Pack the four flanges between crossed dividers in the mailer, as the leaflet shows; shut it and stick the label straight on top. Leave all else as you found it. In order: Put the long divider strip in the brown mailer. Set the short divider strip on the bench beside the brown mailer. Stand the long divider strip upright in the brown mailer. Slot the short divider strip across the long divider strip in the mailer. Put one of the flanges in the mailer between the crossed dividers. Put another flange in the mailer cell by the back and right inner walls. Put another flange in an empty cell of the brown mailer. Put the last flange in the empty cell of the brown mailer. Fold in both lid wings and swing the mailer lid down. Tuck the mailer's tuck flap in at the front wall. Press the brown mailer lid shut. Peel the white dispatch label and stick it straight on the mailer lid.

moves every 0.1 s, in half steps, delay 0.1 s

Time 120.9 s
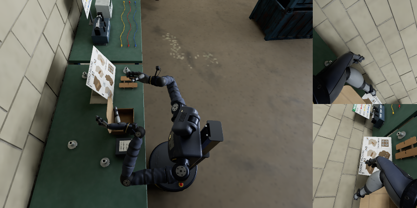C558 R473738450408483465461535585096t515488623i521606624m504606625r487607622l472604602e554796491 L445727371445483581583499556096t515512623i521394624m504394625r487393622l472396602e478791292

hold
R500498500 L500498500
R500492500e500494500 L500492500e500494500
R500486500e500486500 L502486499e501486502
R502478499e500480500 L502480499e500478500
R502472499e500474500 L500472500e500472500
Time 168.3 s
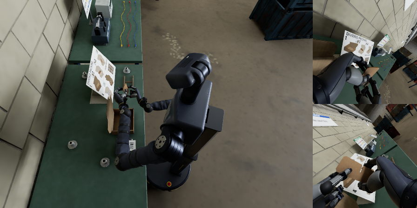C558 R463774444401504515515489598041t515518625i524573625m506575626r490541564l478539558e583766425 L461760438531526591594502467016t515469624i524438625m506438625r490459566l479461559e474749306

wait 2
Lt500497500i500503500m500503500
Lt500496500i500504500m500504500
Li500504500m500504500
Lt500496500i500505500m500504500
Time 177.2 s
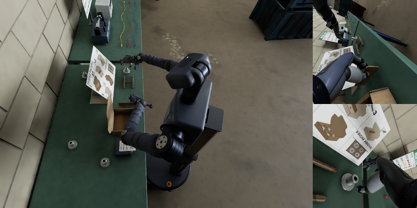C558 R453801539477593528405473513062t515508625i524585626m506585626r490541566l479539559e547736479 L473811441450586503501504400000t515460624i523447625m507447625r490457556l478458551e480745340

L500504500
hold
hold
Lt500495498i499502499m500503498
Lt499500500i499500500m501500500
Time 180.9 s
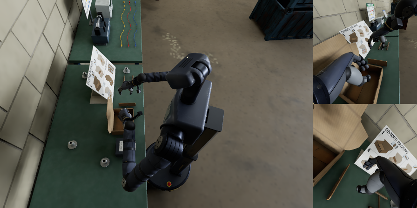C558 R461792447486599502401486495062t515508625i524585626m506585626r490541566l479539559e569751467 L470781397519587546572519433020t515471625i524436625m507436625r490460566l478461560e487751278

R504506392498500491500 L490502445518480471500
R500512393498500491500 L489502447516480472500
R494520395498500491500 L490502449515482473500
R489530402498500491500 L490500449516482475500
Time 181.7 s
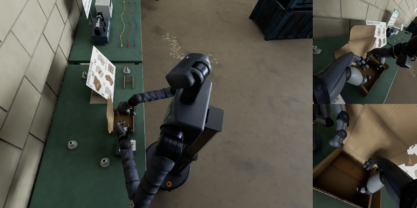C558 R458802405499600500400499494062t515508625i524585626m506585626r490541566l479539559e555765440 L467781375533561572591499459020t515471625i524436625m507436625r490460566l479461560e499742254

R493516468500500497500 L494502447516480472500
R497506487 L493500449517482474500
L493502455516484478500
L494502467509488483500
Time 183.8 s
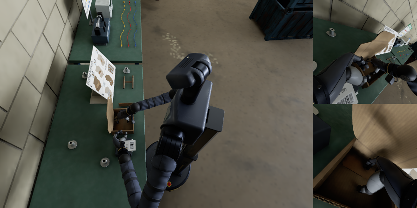C558 R457818401499600500400499494062t515508625i524585626m506584625r490541566l479539559e555767434 L465780361532541585595481474020t515471625i524436625m507436625r490460566l479461560e504732244

R503506500
R506504501m500502501
R511502501
R517502502
R520504502
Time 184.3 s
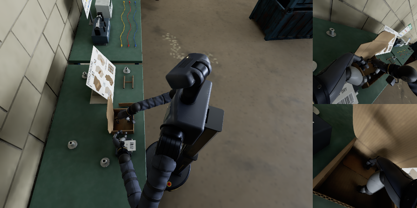C558 R458817401499600500400499494064t515508625i524586626m506588626r490541566l479539559e556767435 L465780361532541585595481474020t515471625i524436625m507436625r490460566l479461560e504732244

R522504503m501498500
R522504503m501497500
R520504502m501496500
R514504502
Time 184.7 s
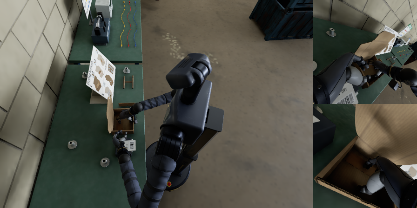C558 R462817401499600500400499494064t515508625i524586626m507588626r490541566l479539559e560767436 L465780361532541585595481474020t515471625i524436625m507436625r490460566l479461560e504732244

R511502501m500496500
R507496499m499495500
R501488502
R488474507499500498500m499499500
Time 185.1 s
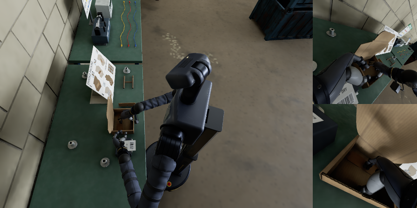C558 R464817401500600500400500494062t515508625i524586626m506583626r490541566l479539559e561767436 L465780361532541585595481474020t515471625i524436625m507436625r490460566l479461560e504732244

R474466513m500501500
R467470516m500502500
R467478516
R480488510
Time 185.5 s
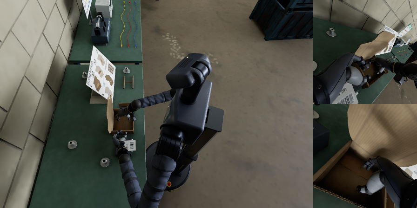C558 R459811404500600500400500494062t515508625i524586626m506585626r490541566l479539559e557766437 L465780361532541585595481474020t515471625i524436625m507436625r490460566l479461560e504732244

hold
hold
hold
Rt500498500i499503500m500495498
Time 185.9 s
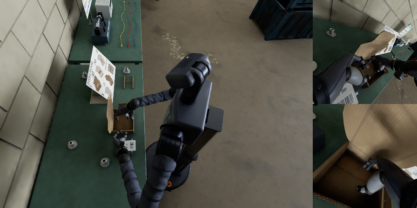C558 R457810405500600500400500494062t515508625i524586626m506585626r490541566l479539559e555766438 L465780361532541585595481474020t515471625i524436625m507436625r490460566l479461560e504732244

Rt500492501i497510501m499481489
Rt500485500i494516500m499462469
Rt500483498i494514499m500465460
R500500500t500487497i494510497m501479462
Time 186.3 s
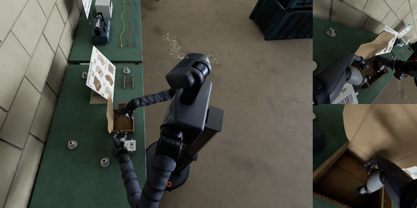C558 R457810405500600500400500494066t515495625i519601626m505550598r490541566l479539559e555766438 L465780361532541585595481474020t515471625i524436625m507436625r490460566l479461560e504732244

Rt500493498
hold
Rm500500496
hold
hold
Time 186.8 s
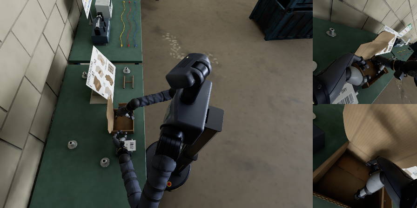C558 R457810405500600500400500494070t515487623i515602625m506544575r490541566l479539559e555766438 L465780361532541585595481474020t515471625i524436625m507436625r490460566l479461560e504732244

hold
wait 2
R498512497
R495524494
R495530494
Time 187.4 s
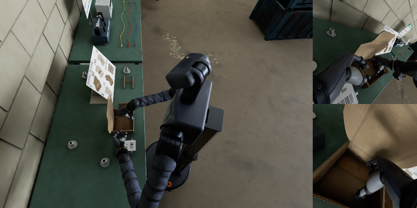C558 R457812404500600500400500494070t515488623i515602625m506544574r490541566l479539559e555766438 L465780361532541585595481474020t515471625i524436625m507436625r490460566l479461560e504732244

R498528494
R499522496
R500516497
R500510500
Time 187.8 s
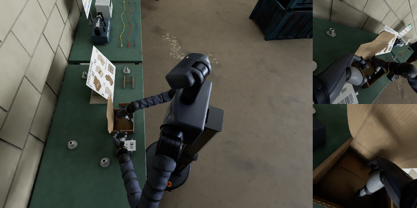C558 R456817403500600500400500494070t515488623i515602625m506544574r490541566l479539559e554766436 L465780361532541585595481474020t515471625i524436625m507436625r490460566l479461560e504732244

R500510500
hold
R500502500
hold
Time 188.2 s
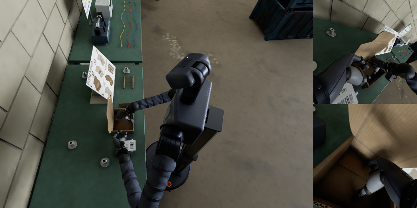C558 R456819403500600500400500494070t515488623i515602625m506544574r490541566l479539559e554766435 L465780361532541585595481474020t515471625i524436625m507436625r490460566l479461560e504732244

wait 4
Ri500505498
hold
Rt500503501i500501500
Rt500510502i500495501
R500502500
Ri500494501
R503504500t500504501i500496501r500500499
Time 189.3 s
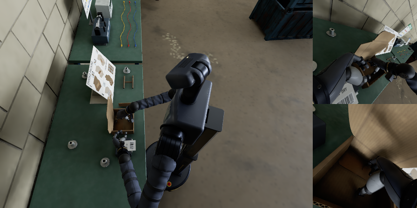C558 R456819403500600500400500494061t515495625i515599625m506544574r490541566l479539559e554766435 L465780361532541585595481474020t515471625i524436625m507436625r490460566l478461560e504732244

R506504501t500508501i500491501m500500497r500500497l500501498
R511504501t500511502i500489502l500500497
R514504502m500500497r500500497
R517506502t500508501m500500497r499500497l501500498
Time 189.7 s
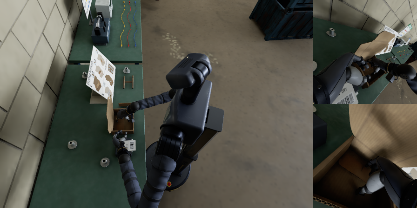C558 R457818403500600500400500494053t515500626i515593627m506544572r491541564l479539557e555766436 L465780361532541585595481474020t515471625i524436625m507436625r490460566l479461560e504732244

R517508502m500500497l501501498
R517508502m500500497r500500497l501501498
R514510502m500500497l500500498
Ri500498500m500500497r500501497l500500498
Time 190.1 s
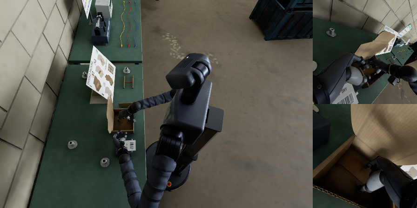C558 R460818403500600500400500494041t515509626i515588627m506544568r490541561l479540555e558766436 L465780361532541585595481474020t515471625i524436625m507436625r490460566l478461560e504732244

Rm500500497l500500498
Rt500498500m500500497r500501497l500501498
hold
R503506500m500501498r500501498l500501499
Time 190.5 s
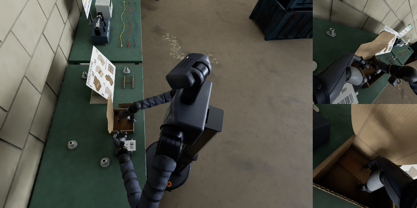C558 R460818403500600500400500494040t515510626i515587627m506544564r490542558l479540552e558766436 L465780361532541585595481474020t515471625i524436625m507436625r490460566l478461560e504732244

R502500499l500501499
R497496500500506500500r499501499
R494496499500514500500e497502487
R492498499500518500500
R492500496500518500500t500489498i500510498m500499505r500499504l501499504
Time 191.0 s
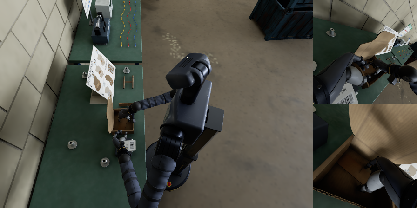C558 R459817403500600500400500501042t515508626i515586627m506545563r490543556l478542551e557767434 L465780362532541585595481474020t515471625i524436625m507436625r490460566l478461560e504732244

R496500498t500495497i500502495m500499511r500498510l501497509e497502490
R497498500501504502500t500501492i500498491e498500501
Rt500508488i500491488r500499506l500499505
R500500500t501507497i500497500
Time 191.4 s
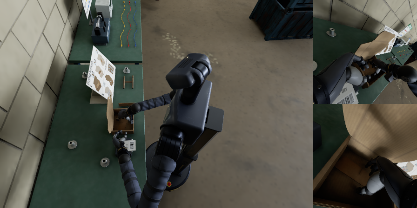C558 R458817403500600500400500508044t515506622i515586621m506544573r490540565l479539559e557767432 L465780361532541585595481474020t515471625i524436625m507436625r490460566l479461560e504732244

Rt500498501i500500498m500500501
R500502500500502500500t500501497i500499496
R497506500500508500500t500502497i501498499e496500495
R496510498500512500500t500500497i500501499e492500496
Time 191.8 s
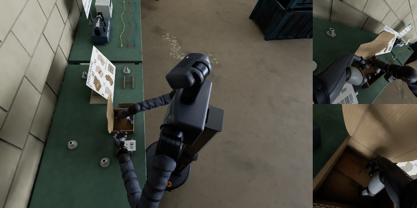C558 R458818403500600500400500508040t515508619i515583617m506544574r490540566l479539560e557767432 L465780361532541585595481474020t515471625i524436625m507436625r490460566l478461560e504732244

R497512500t500500499i500500499e491498505
R500514500t500503500i500495497m500500499r500500499l500500499e495498509
R500512503t500501497i500499498m500499500r501500500l501500500e497498505
R500510500t500503499i500498500m500500499r500500499l500500499e498500501
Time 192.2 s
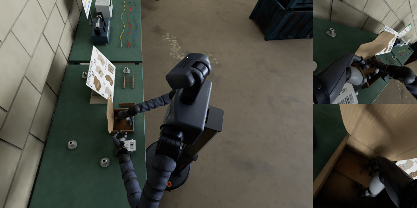C558 R457820403500600500401500513036t515511616i515581615m506544574r490540566l478539559e555767433 L465780361532541585595481474020t515471625i524436625m507436625r490460566l478461560e504732244

R500512500t500506499i500496500m500500497r500500497l501501498
R500510500t500501499i500501499m500501500r500500501l500500501
Rt501500499m500500501r500500501l500500501
Rt501500498i500504498
